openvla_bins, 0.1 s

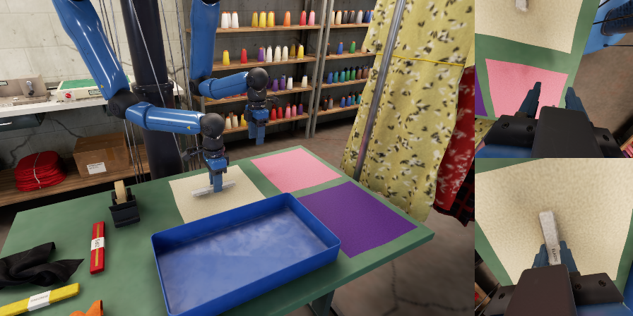R -73 96 900, 1 87 49, 42 44 -79, 25. L 72 -77 1006, 1 87 49, -42 -44 79, 50. Base. Camera 548, -1 -87 -49

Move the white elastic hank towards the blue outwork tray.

128 129 129 128 128 128 61 128 128 128 128 128 128 136 128 128 128
